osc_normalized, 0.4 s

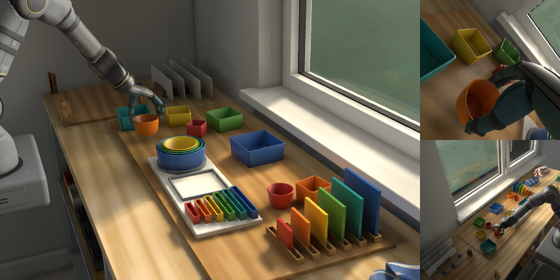R 491 202 80, 1 0 -100, 100 -1 1, 67, tips 13 0 105, 18 79 106, 3 80 105. Base. Camera 123 -1283 651, 33 86 -39, 93 -37 -4

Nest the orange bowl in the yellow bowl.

[0.059, -0.415, 0.269, 0.002, -0.007, -0.272, -0.29, 0.000, 0.000, 0.000, 0.000, 0.000, 0.000, 0.000, 0.000, 0.000, 0.000, 0.000, 0.000]
